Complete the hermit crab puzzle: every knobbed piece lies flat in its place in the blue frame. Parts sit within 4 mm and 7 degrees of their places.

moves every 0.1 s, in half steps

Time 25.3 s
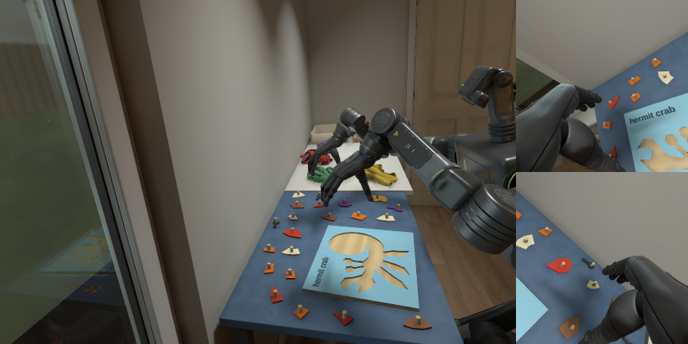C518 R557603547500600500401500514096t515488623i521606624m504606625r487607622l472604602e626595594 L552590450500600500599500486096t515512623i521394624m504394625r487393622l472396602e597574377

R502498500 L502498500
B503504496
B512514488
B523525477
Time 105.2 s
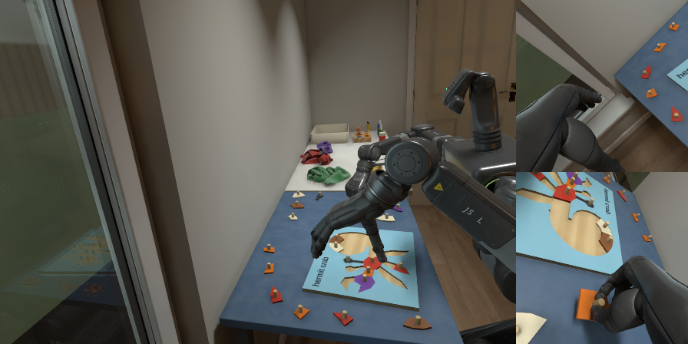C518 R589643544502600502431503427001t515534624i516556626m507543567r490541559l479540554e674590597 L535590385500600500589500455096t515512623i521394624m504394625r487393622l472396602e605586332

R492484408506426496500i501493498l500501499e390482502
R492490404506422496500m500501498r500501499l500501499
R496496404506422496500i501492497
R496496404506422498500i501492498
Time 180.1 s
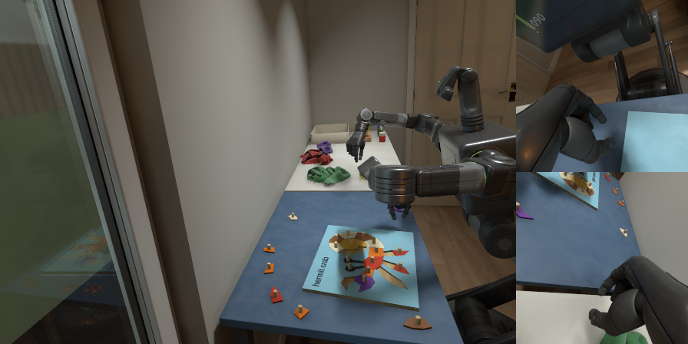C518 R616622640500600500432500427012t515528624i515566626m506543574r490540566l478540559e704588648 L617642519500600499402500479012t515472625i515434626m506457573r490460566l478461559e579579444

L544500611502516500500m500499501e483504634
L546502609502516500500e497508636
L546504609502516500500e509510634
L546506607502516500500e519514628
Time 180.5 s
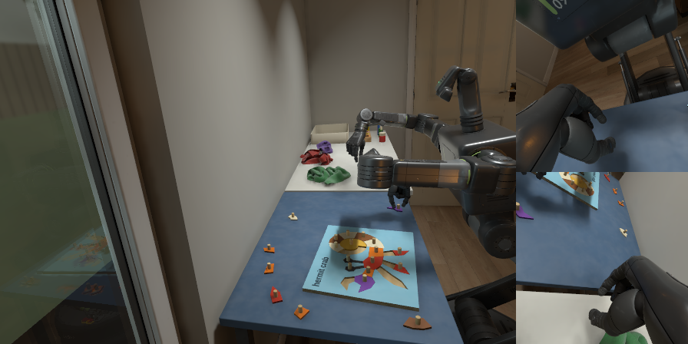C518 R616622640500600500432500427012t515528624i515566626m506543574r490540566l478540559e704588648 L626643543500600499400500491012t515472625i515434626m506457574r490460566l478461559e578580473

L540508595502514500500e526516611
L534508579504512500500e526528589
L523508554504508500500e521540562
L515510532502504500500e513544538
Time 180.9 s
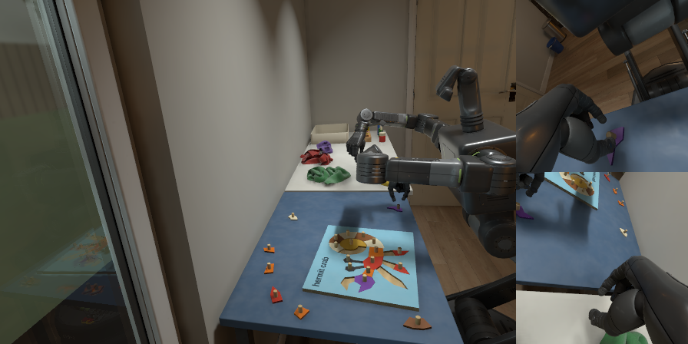C518 R616622640500600500432500427012t515528624i515566626m506543574r490540566l478540559e704588648 L634645561500600500400500500012t515472625i515434626m506457574r490460566l478461559e583586493

L508512516e508538518
L504516506e506530510
L502512500e504516506
hold
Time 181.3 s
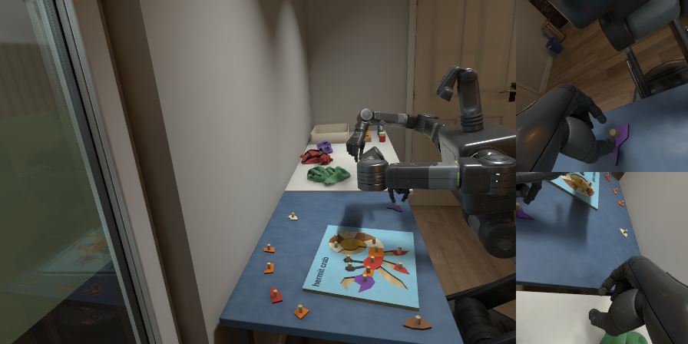C518 R616622640500600500432500427012t515528624i515566626m506543574r490540566l478540559e704588648 L635648563500600500400500501012t515472625i515434626m506457574r490460566l478461559e584593495

L500500498
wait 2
L500498498500502500500
L500504498
L502514496e502520504
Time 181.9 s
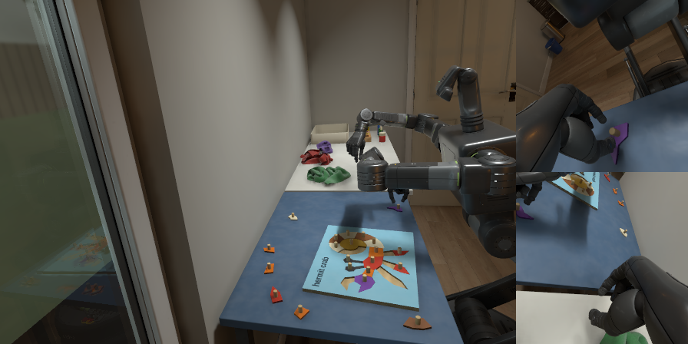C518 R616622640500600500432500427012t515528624i515566626m506543574r490540566l478540559e704588648 L635649563500600500400500501012t515472625i515434626m506457574r490460566l478461559e584593495

L502522496e502534502
L500526496e504544502
L500522498500502500500t500494500i500506500e506538502
L502512498e506522502
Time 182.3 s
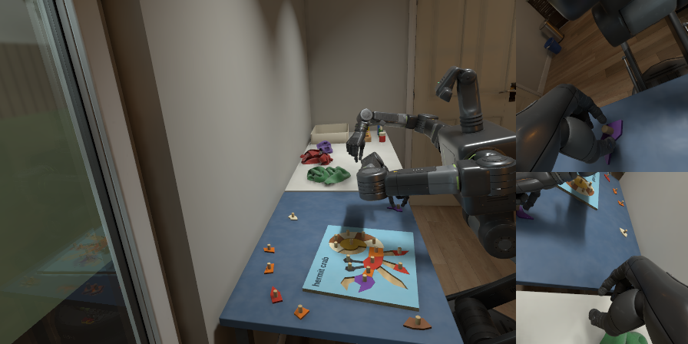C518 R616622640500600500432500427012t515528624i515566626m506543574r490540566l478540559e704588648 L635654563500600500400500502010t515471625i515435626m506457574r490460566l478461559e585601495

L502504498t500494500i501506500
Lt500494500i501506500
Lt500495500i501506500
Lt500498499i500503499
